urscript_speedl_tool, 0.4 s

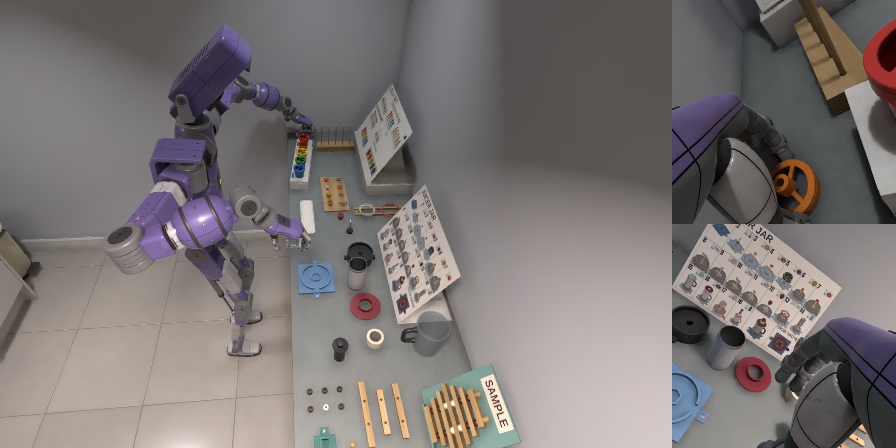R -96 877 751, 0 100 1, 99 0 10, 56, tips 15 11 124, 24 82 125, 6 82 126, -10 40 66. L -113 1193 1782, 0 100 0, -96 0 -27, 46, tips 15 -15 124, 24 -76 125, 6 -76 125, -10 -40 65. Base. Camera 2070, 3 72 69, 100 -4 0

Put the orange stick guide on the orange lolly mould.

speedl(in_tool([0.000, 0.000, 0.000, 0.00, 0.00, 0.00]), a=5) # right
rq_move(107) # right
set_thumb([0.000, 0.000, 0.000]) # right
set_index([0.000, 0.000, 0.000]) # right
set_middle([0.000, 0.000, 0.000]) # right
set_ring([0.000, 0.000, 0.000]) # right
speedl(in_tool([0.000, 0.000, -0.014, 0.00, 0.00, 0.00]), a=5) # left
rq_move(174) # left
set_thumb([0.001, -0.011, -0.002]) # left
set_index([-0.001, 0.008, -0.001]) # left
set_middle([0.000, 0.007, 0.000]) # left
set_ring([0.000, 0.000, -0.007]) # left
set_base([0.000, 0.000, 0.000])
